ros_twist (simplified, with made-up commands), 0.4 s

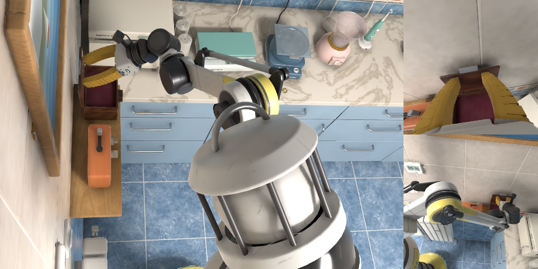R 653 455 168, 0 81 -59, 100 0 0, 54. Camera -75 410 1376, 39 -21 -89, -8 -98 19

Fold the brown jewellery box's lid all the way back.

twist: {linear: {x: 0.001, y: 0.041, z: -0.005}, angular: {x: 0.00, y: 0.00, z: 0.00}}
gripper: {position: 0.054}
